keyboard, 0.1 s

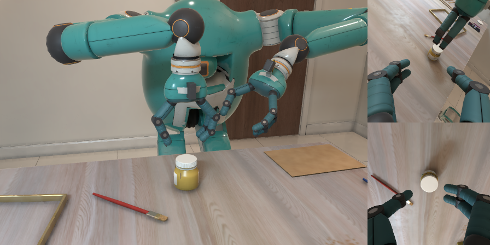R 4 280 680, 0 100 1, 95 0 30, 59, tips 0 -40 140, 12 36 136, -12 36 136. L 133 257 746, -61 62 -49, -76 -28 59, 74, tips 0 46 146, 12 -45 147, -12 -45 147. Camera 394, 0 34 94, 100 0 0

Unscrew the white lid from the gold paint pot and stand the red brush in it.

R> x11 thumb 0 5 1 index 0 -5 -1 middle 0 -5 -1 L> a9 f11 s3 k5 e2 j2 z6 thumb 0 6 0 index 0 -6 0 middle 0 -6 0
